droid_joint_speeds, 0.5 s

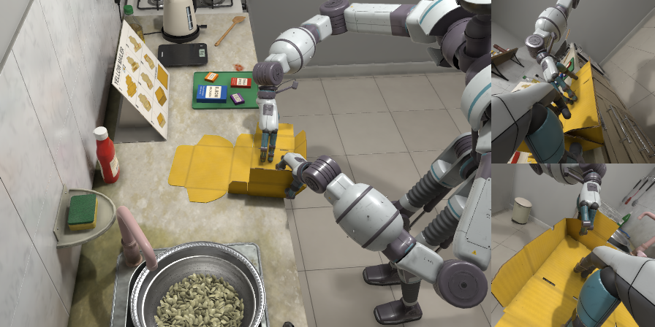R joints 78 52 -73 105 93 -54 -38, 631 -123 921, 1 3 -100, 16 99 3, 119, tips 22 -12 152, 30 130 154, 5 130 155. L joints 45 46 -36 119 69 -58 -41, 613 96 952, 35 -14 -92, -13 97 -19, 32, tips 24 -22 136, 24 -94 138, 9 -55 92. Torso joints 515. Base. Camera 842 1146 2112, -7 -70 -71, -100 9 1

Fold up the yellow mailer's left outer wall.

[0.00, 0.00, 0.00, 0.00, 0.00, 0.00, 0.00, 0.11, 0.000, 0.000, 0.000, 0.000, 0.000, 0.000, 0.002, 0.001, -0.001, 0.47, -0.24, -0.31, -0.35, 0.23, -0.66, -0.18, 0.74, 0.000, 0.000, 0.000, 0.000, 0.000, 0.000, 0.000, 0.000, 0.000, 0.000, 0.000, 0.000, 0.000]
